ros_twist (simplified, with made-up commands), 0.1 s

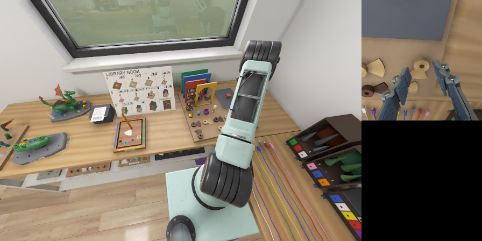R 465 -400 858, -30 -13 -94, 40 -92 0, 46. Base. Head -10 55. Camera -9 123 1479, 56 -10 -82, -17 -99 0

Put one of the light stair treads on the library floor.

twist: {linear: {x: -0.021, y: -0.014, z: -0.064}, angular: {x: 0.00, y: 0.00, z: 0.00}}
gripper: {position: 0.046}
cmd_vel: {linear: {x: 0.000, y: 0.000}, angular: {z: 0.00}}
head: {pan: 0.00, tilt: 0.00}
